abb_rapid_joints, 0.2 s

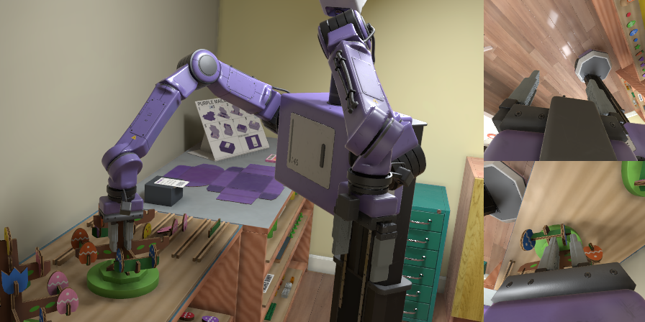R joints 121 3 25 79 131 59 -73, 569 -122 953, 1 -4 -100, 100 3 0, 24. L joints 155 -14 -57 118 52 -75 -48, 334 484 1149, 0 0 -100, 0 -100 0, 94. Torso joints 816. Base. Camera 922 1194 1560, -44 -86 -27, -90 44 6
T_ROB_R: MoveAbsJ [121.4,2.5,25.2,79.2,131.1,58.8,-73.1], vmax, fine, tool0;
T_ROB_R: g_MoveTo 24.4;
T_ROB_L: MoveAbsJ [155.4,-13.9,-56.8,117.6,52.5,-74.6,-47.6], vmax, fine, tool0;
T_ROB_L: g_MoveTo 94.0;
Set_torso [815.9];
Set_base [0.0,0.0,0.0];

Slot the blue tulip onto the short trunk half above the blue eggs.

T_ROB_R: MoveAbsJ [128.5,3.4,25.0,80.5,133.1,64.9,-76.9], vmax, fine, tool0;
